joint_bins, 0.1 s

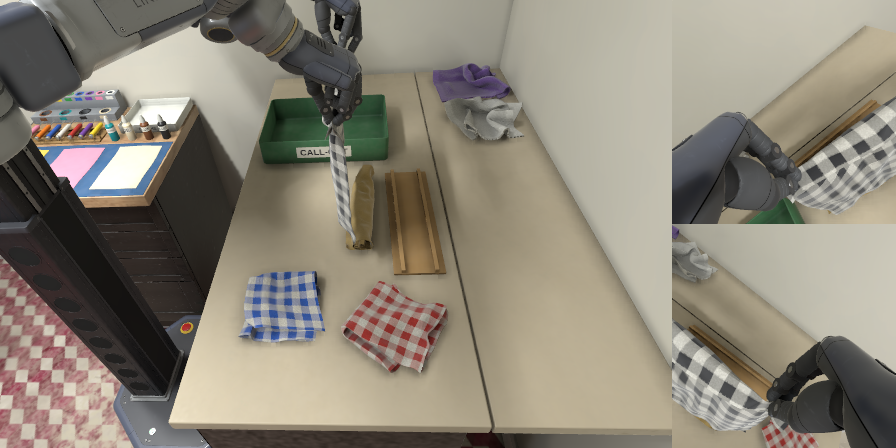R joints 35 95 -90 95 67 -63 61, 556 -69 324, -1 12 -99, 99 15 1, 0, tips 15 40 126, 24 50 126, 8 50 126, -10 43 56, -22 42 51. L joints 36 59 -51 97 44 -90 27, 557 154 323, -1 -12 -99, -99 17 -1, 0, tips 14 -41 125, 23 -46 124, 6 -52 126, -10 -43 56, -22 -42 51. Torso joints 808. Base. Camera 602 -631 641, -8 71 -70, 100 4 -7

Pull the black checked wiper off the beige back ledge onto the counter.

129 128 128 132 127 126 131 0 128 128 128 128 128 128 128 128 128 128 128 128 128 128 128 130 126 128 133 128 126 129 0 128 128 128 128 128 128 128 128 128 128 128 128 128 128 128 128 128 128 128
